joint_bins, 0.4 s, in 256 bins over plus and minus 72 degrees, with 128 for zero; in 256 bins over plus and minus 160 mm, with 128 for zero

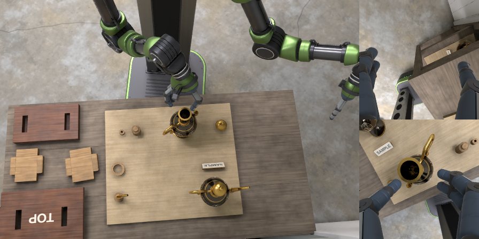R joints -49 7 133 5 -91 148, 399 97 254, 36 -1 -93, -24 -97 -8, 59, tips 0 -39 145, 12 38 147, -12 37 146. L joints 73 23 95 44 -110 98, 304 702 162, 5 12 -99, 91 -42 0, 126, tips 0 75 145, 12 -74 147, -12 -74 147. Torso joints 666. Base. Camera 769 84 1388, -27 1 -96, -7 100 3

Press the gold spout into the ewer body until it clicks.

159 127 117 159 147 114 102 128 133 127 128 123 128 128 123 128 128 128 128 128 128 128 255 128 128 128 128 128 128 128 128 128 128 128 128 128
